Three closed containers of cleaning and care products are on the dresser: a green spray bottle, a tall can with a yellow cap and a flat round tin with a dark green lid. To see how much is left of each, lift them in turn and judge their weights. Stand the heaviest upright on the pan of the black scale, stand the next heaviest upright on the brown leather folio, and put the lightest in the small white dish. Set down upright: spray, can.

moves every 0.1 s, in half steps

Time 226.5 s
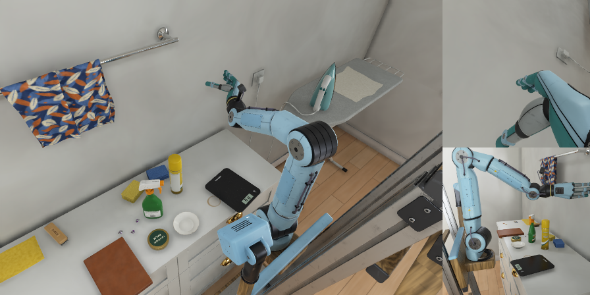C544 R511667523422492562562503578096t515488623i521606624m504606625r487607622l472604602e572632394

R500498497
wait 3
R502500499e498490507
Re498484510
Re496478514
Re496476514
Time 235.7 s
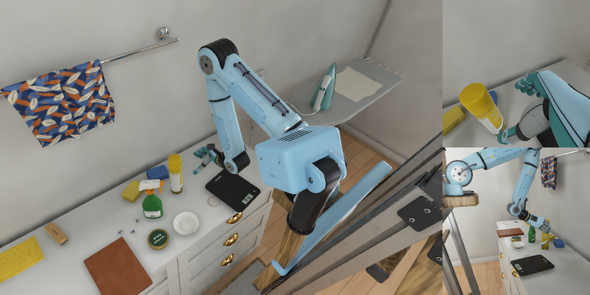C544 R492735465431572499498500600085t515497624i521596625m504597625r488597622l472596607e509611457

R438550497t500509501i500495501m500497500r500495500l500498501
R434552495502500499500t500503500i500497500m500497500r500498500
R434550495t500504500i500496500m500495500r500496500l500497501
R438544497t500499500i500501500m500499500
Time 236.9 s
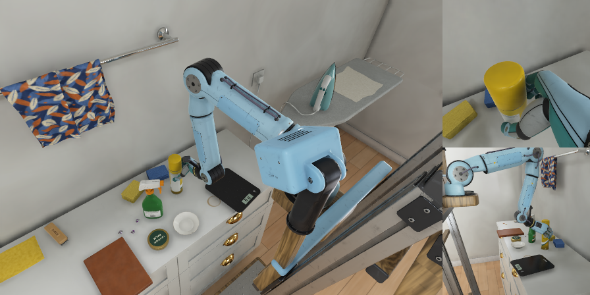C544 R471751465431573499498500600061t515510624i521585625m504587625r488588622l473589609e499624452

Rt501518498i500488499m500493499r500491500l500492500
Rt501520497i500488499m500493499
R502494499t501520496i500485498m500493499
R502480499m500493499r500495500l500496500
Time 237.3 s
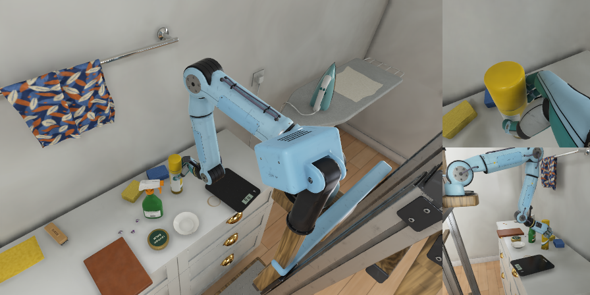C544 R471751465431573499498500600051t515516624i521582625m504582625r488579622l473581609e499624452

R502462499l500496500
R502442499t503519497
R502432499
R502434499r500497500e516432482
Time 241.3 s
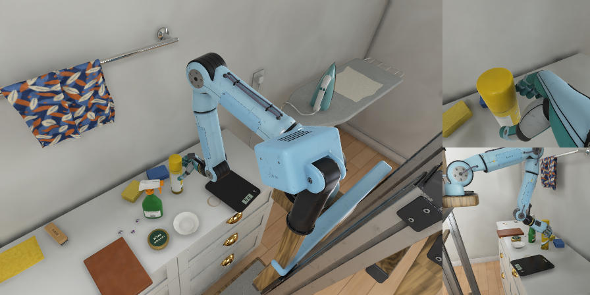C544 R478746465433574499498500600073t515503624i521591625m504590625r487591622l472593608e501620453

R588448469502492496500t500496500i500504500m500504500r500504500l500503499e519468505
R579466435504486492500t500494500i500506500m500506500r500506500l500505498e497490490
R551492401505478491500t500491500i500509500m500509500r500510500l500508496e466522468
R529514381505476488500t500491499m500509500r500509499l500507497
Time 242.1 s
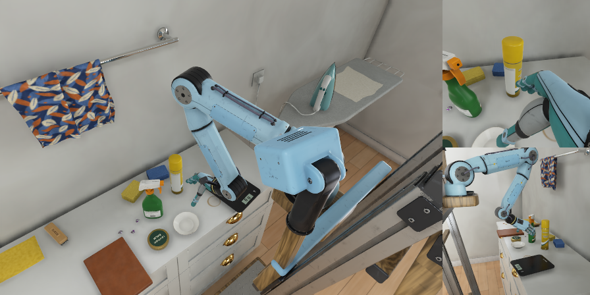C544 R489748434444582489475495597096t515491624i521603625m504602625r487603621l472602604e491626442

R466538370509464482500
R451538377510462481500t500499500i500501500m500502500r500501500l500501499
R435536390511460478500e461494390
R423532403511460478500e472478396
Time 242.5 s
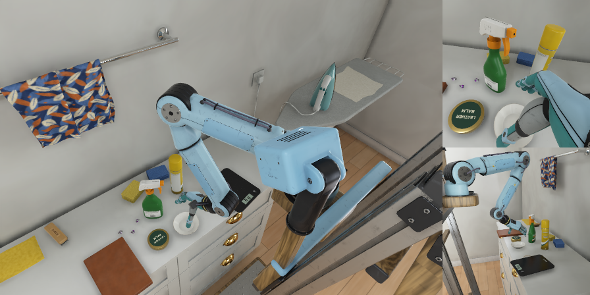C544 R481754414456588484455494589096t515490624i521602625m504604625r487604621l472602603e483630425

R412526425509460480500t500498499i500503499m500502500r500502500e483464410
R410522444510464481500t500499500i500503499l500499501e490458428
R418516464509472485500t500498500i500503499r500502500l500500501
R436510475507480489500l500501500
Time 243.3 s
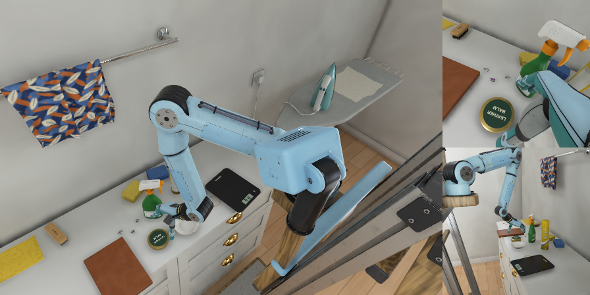C544 R464759404472594481435496576096t515488623i521606624m504606625r487607621l472604602e480622410

hold
R502498499
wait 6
R492514494
R484532487501500502500
R475552479
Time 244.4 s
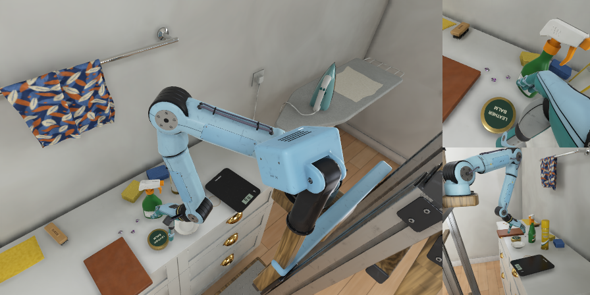C544 R463761403472594481435496576096t515488623i521606624m503606625r487607621l472604602e480624409

R472562476501502502500t500502501i500498501m500499500r500498500l500499501
R475564479
R482560484t500504501m501498500r500497500
R491550492t500504501i500499500m501500500r500497500l500498501
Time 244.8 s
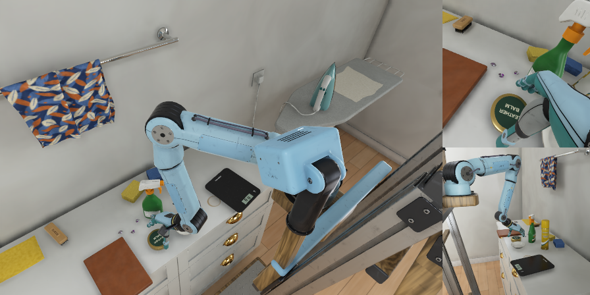C544 R459771400471594481436495576096t515490624i521604625m504604625r487604621l472603603e477634407

R497542497t500502500i500498500m500497500
R502528499
R502514499t500499500
hold
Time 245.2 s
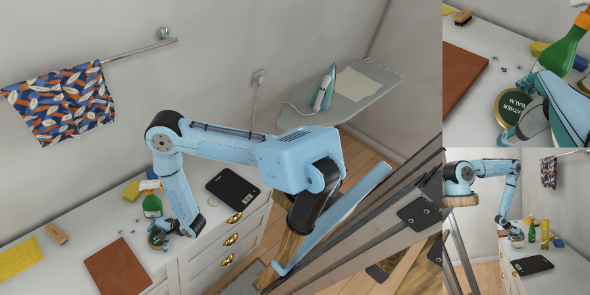C544 R459777399471594481436495576095t515492624i521602625m504602625r487602621l472601604e476640406

Rt500504500i500497500m500498500r500497500l500502499
Rt500506500i500493500m500495500r500494500l500500501
Rt500505500m500495500r500494500
Rt500505500i500499500m500495500r500494500l500497501
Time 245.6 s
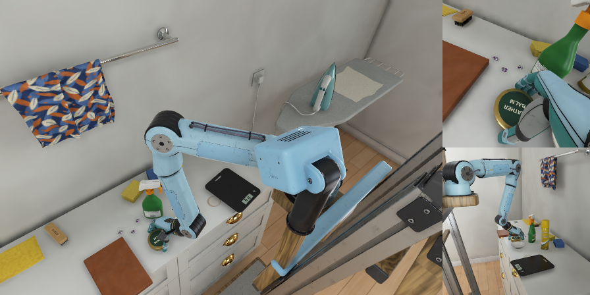C544 R458777399471594481436495576085t515497624i521596625m504598625r487597621l472601604e476640406

Rt500501500m500495500r500494500l500497502
Rm500499500r500494500l500495502
Rt500506501i500495501m500499500l500494503
Rt500512501i500492501m500498500
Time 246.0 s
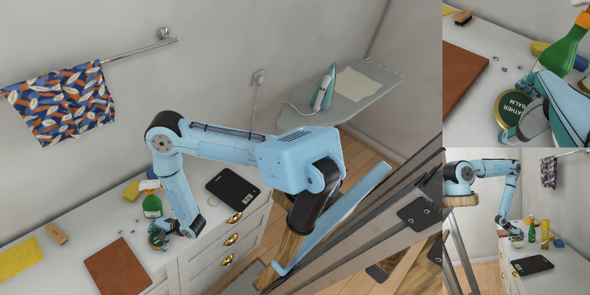C544 R458777399471594481436495576084t515497624i521596625m504596625r487590621l472594607e476640406

Rt500515501i500491501m500497500r500498501
Rm500496500
R501496502r500497500
R501482502r500498500
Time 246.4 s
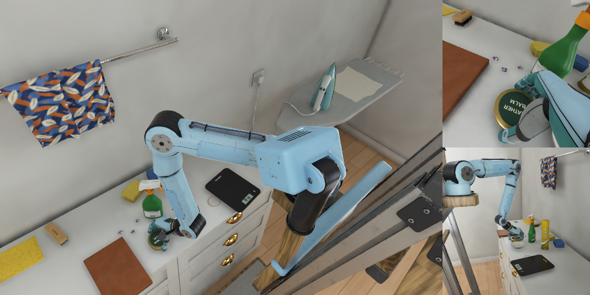C544 R458777399471594481436495576082t515499624i521595625m504596625r488590622l472592608e476640406

R501464502
R502444499
R502432499
R502434499
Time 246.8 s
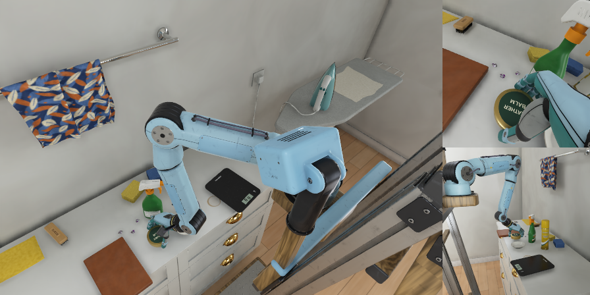C544 R458769399471594482436495576082t515499624i521595625m503596625r488590622l472592608e477633406

R502446499
R502466499
hold
hold
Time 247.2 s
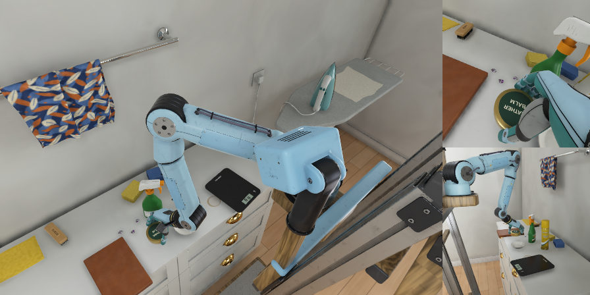C544 R458763399471594481436495576082t515499624i521595625m503596625r488590622l472592608e479626406

hold
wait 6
R502516499
R500538500
R501558502
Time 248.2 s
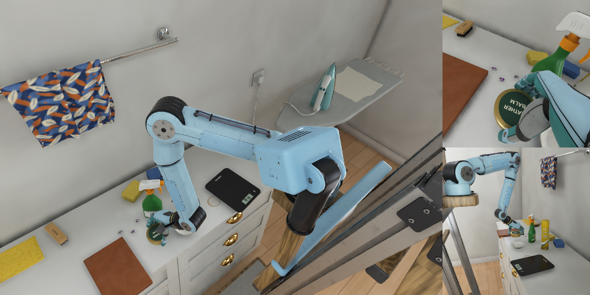C544 R458767399471594481436495576082t515499624i521595625m503596625r488590622l472592608e478628406

R501564502
R501556502
R503544500t499510501i500494500m501497500
R500526500t500503500i500498500m500499500r500499500
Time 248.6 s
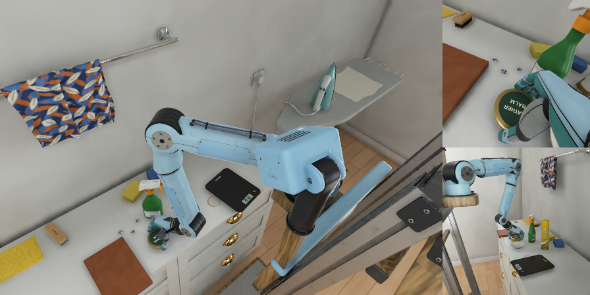C544 R458776399471594481436495576082t515498624i521595625m504596625r488590622l472592608e477638407

Rt500499500i500501500m500501500r500501500
Rl500501500
Ri500501500m500501500r500502500l500502499
Rt500500501i500501500m500502500
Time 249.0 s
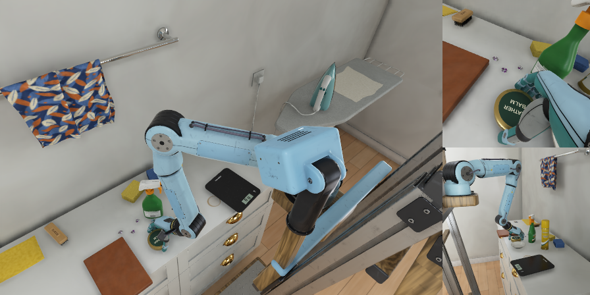C544 R458777399471594481436495576086t515496624i521597625m504597625r487591622l473591608e476640407

Rt500497500i500503500m500504500r500503500l500503499
Rt500495500i500505500m500504500r500507500l499507497
Rt500496500r500509500l499508497
Rt500499500r500507500l499508496
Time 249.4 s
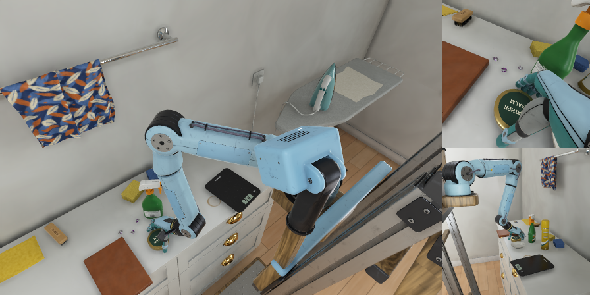C544 R458777399471594481436495576095t515491624i521602625m503601625r487600622l472596606e476640407

hold
Rl500504498
hold
hold
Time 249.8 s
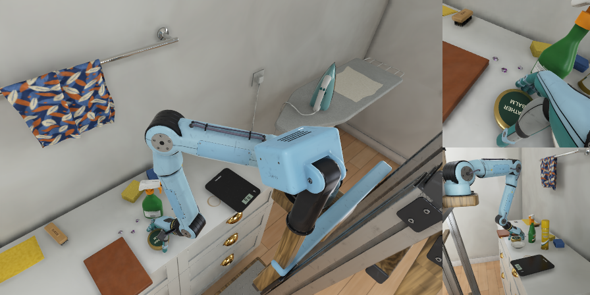C544 R458777399471594481436495576094t515492624i521602625m503601625r487601622l472600604e476640407

R503478500t500497499i500502500m501503500r500504500l500503498
R504456502t500499500i500501500m501502500r500502500l500501499
R516432510497508505500t500496499i500503499m500504500r500504500l499504498e509442505
R532420520493516511500m500503500e514442520
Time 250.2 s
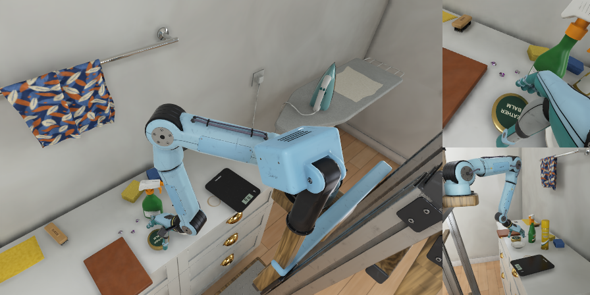C544 R459770400469593481437495578096t515489624i521604625m504605625r487606622l472602604e477635407

R553420529491526518500
R568430535489532522500
R574448533488536523500
R569464534486536524500t500501500i500498501m500498500r500498500l500499501
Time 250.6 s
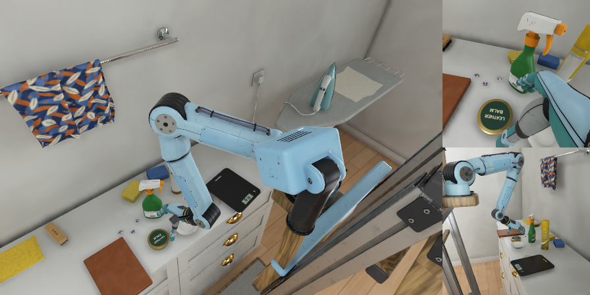C544 R469759406456588483452494588096t515488623i521606624m504606625r487607622l471605602e479630413

R557476541486536524500t500502500i500496501m500499500r500497500l501498501
R540480552486536524500t500509502i500491502m500496500r500494500l501496502
R523480572486538524500t500504501i500496500r500499500l500499500
R507476587486538524500t500504501i500498500m500495500r500497500l500499501
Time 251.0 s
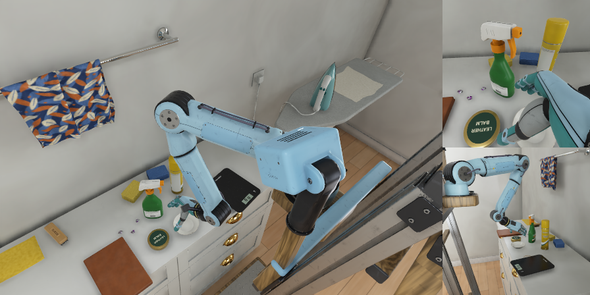C544 R474756415441580487472496596091t515494624i521598625m504602625r487602622l472601604e481634423

R495472598489534522500t500502500i500501500m500499500r500496500l500499501
R488472598491530520500t500507501i500497501m500499500r500495500l500496502
R485476582493522516500t500502500i500497500m500497500r500499500l500501499
R487482560495518512500i500499500m500499500r500499500l500501500
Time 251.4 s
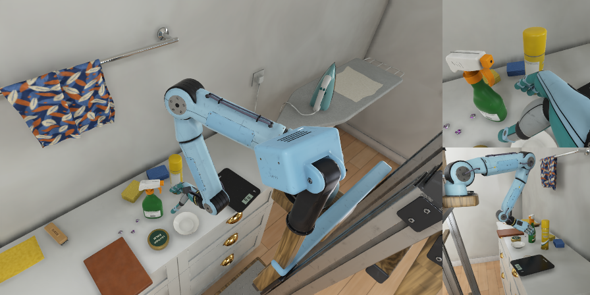C544 R472751430432573493488499599084t515498625i521596626m504599625r487598622l472600604e487632436

R492490535t500505500i500499500m500497500r500499500l500498501
Rt500499500i500501500m500499500l500500501
Rt500503500i500498500m500498500l500498501
Rt500497499i500500499l500498501
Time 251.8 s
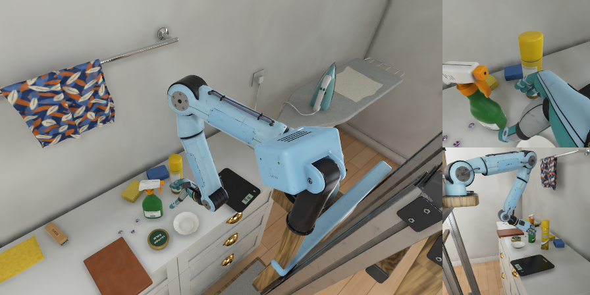C544 R471751433430571494492499600081t515500625i521595626m504597625r487597622l472598606e489630439

hold
Ri500501500
R495502497t500501500i500499500m500498500r500498500l499500500
R479512494500502500500t500501500l500501500
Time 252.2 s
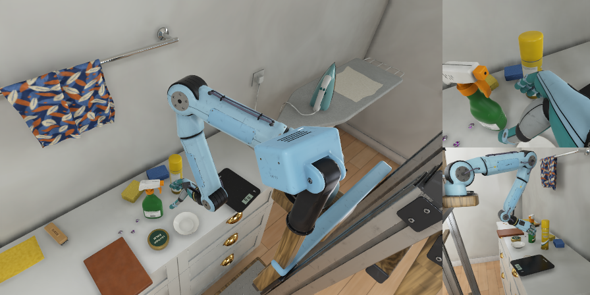C544 R471751433430571495492499600082t515498624i521595625m504596625r487596622l472595607e489631439

R464524491498504501500t500503500i500497500m500497500r500498500l500499501
R447536489498506501500t500506500m500499500r500497500
R440542490500506500500t500513501i500494501m500497500r500495500l500497501
R438542491t500502500i500497500m500497500r500498500
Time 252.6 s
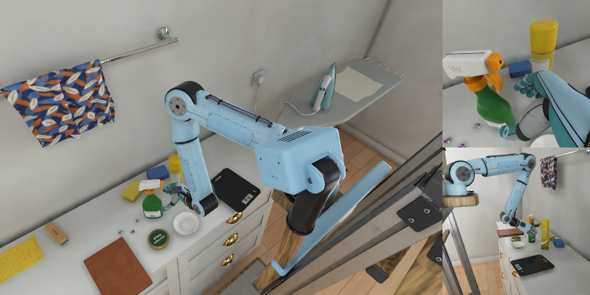C544 R462757432429571496495500600070t515507625i521591626m504593625r488592622l473591608e487634437

R442540493t500501500i500496500m500495500r500496500l500498501
R444538495t500502500i500500499m500499500
R448534496t500512500i500496500m500498500r500495500l500499500
R455530496t500501500i500498500m500497500r500499500
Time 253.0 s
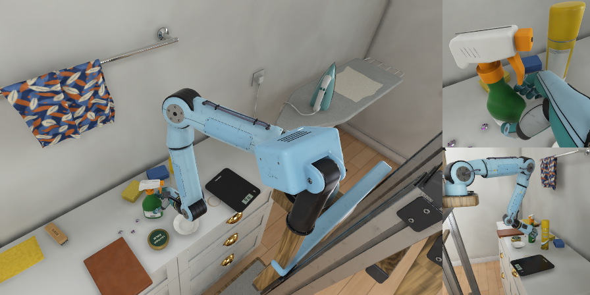C544 R453763431430571497495500600061t515513625i521588625m504590625r488588622l473589609e485639434

R469522497t500502500i500496500m500498500r500498500
R482512497t500495500i500499500m500497500
hold
hold
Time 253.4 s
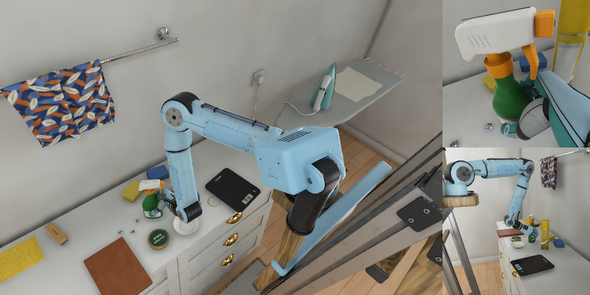C544 R450766431430571497495500600063t515509625i521586625m504586625r488587622l473589609e484642433

Rt500503500i500496500m500497500r500497500l500496500
Ri500495500m500495500r500495500l500494500
Rt500504500i500495500m500495500r500495500
Rt500504500i500495500m500495500r500495500l500495500
Ri500495500m500495500r500495500l500495500
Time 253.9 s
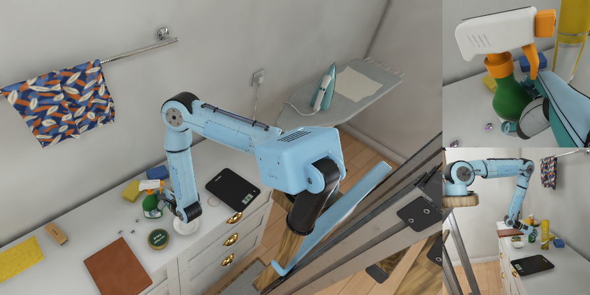C544 R450766431430571497495500600054t515513625i521581625m504581625r488581622l473582609e484642433

Rt500503500i500501500m500495500r500495500l500495500
Rt500504500i500502500m500501500r500495500l500495500
Rt500504500r500495500l500495500
Rt500505499i500496500m500498500r500499500l500498500
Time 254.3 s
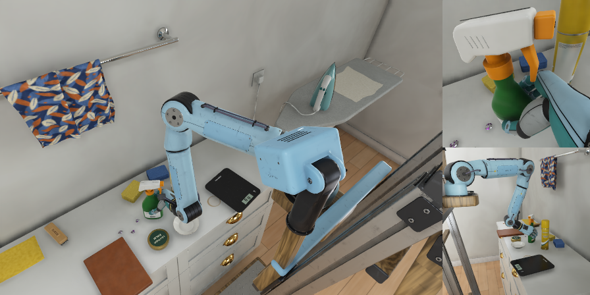C544 R450766431430571497495500600051t515515625i521581625m504580625r488576622l473575609e484642433

Rt501515497i500490499m500494499r500497499
Rt501524495i500486498m500492499r500496499
Rt502525494i500487498m500493498
R501488502t501526494i499486498m500491498
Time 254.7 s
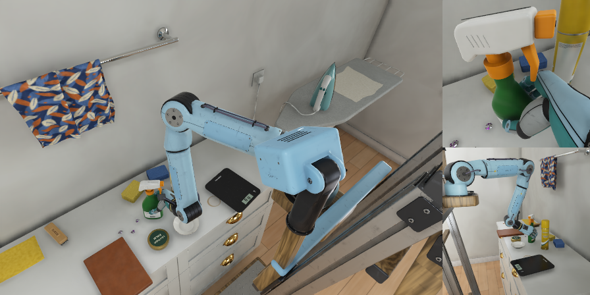C544 R450766431430571497495500600045t516517624i521577625m504578625r487576622l473575609e484642433

R501472502l500498500
R501452502e503450495
R502434499t503526494e506434495
R503428497
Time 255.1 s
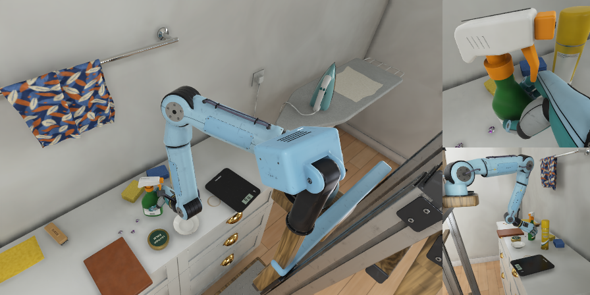C544 R450759431430571497495500600045t515517624i520577625m504577625r487576622l473573609e484636432

R503434497
R503452500
R503472500
hold
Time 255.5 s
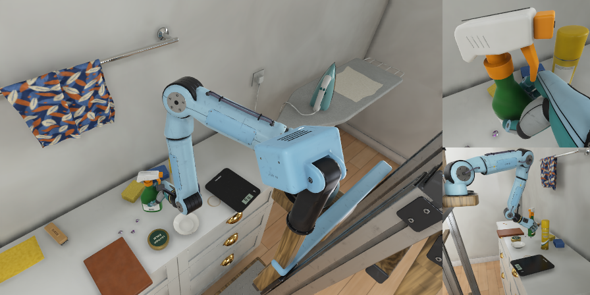C544 R450752431430571497495500600045t515517624i520577625m504577625r487576622l473573609e486628432

hold
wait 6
R511478501500494500500
R525462505500484500500
R560456513500474500500
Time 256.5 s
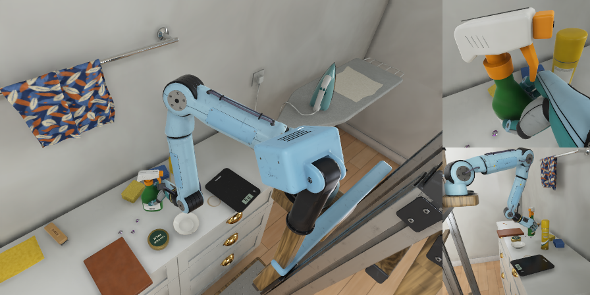C544 R451750431430571495492500600045t515517624i520577625m504577625r487576622l473573609e487625433

R593462522500468500500
R624472530500464500500
R636478536498460501500
R641484542498460501500
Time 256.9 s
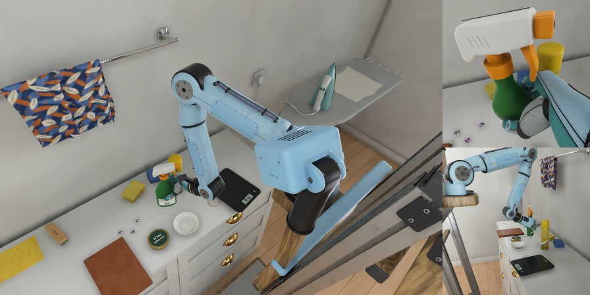C544 R467745435432571482473499596045t515517624i520577625m504577625r487576622l473573609e493622442

R642488546498458501500
R642490549498462501500e557520585
R640492553500468500500e559524581
R636496559500488500500e562530581
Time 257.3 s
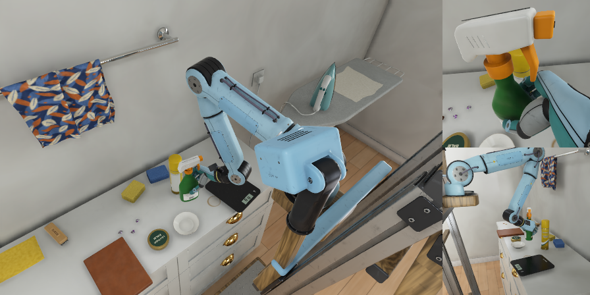C544 R490744443438571467453499588045t515517624i520577625m504577625r487576622l473573609e502625456

R635498563499508498500e571536584
R631502568498524501500e576544585
R628504573498530501500e580542582
R625508576500532500500e585538578
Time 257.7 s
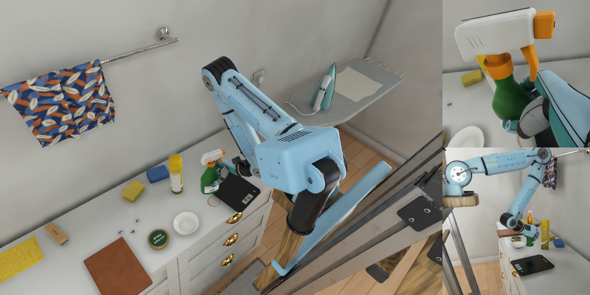C544 R511745454435571472460500592045t515517624i520577625m504577625r487576622l473573609e513632470

R617510580500532500500e588536570
R605526574500530500500e579542562
R586542564500526500500
R560560544500518500500
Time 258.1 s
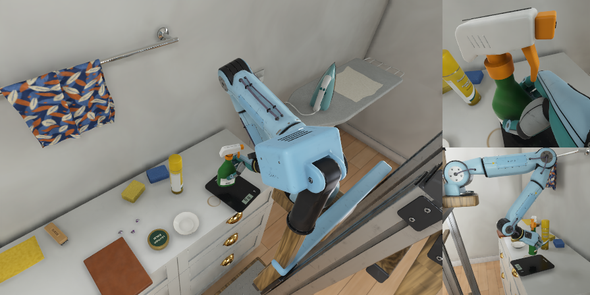C544 R528748467431571483476500597045t515517624i520577625m504577625r487576622l473573609e527639480

R534566526
R515560511
R505548503t501520496i500490498m500494499r500497500
R502528499t500507499i500496499m500498499r500499500
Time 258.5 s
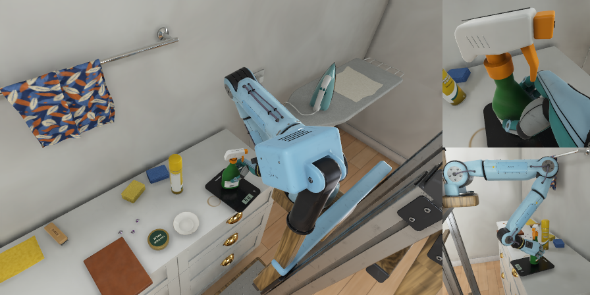C544 R532759470431571486480500598045t515517624i520577625m504577625r487576622l473573609e531649484

Rt500499500i500501500m500501500r500501500
R502502499l500501500
Rt501500500i500501500m500501500r500501500l500502500
Rt501500500i500501500m500501500r500501500
